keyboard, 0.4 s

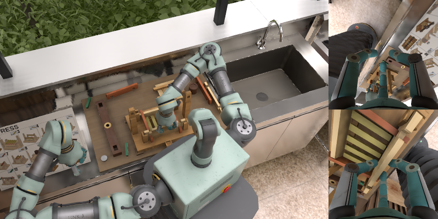R 8 1237 758, -1 100 9, 35 9 -93, 28, tips 0 -23 146, 19 11 146, -19 11 146. L -330 1045 472, 0 100 -1, -99 0 15, 31, tips 0 24 147, 20 -12 147, -20 -12 147. Base. Camera 1352, 0 82 57, 100 0 0

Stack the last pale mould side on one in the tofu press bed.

R> d1 r7 z3 thumb 0 1 0 index -1 0 0 middle 2 0 0
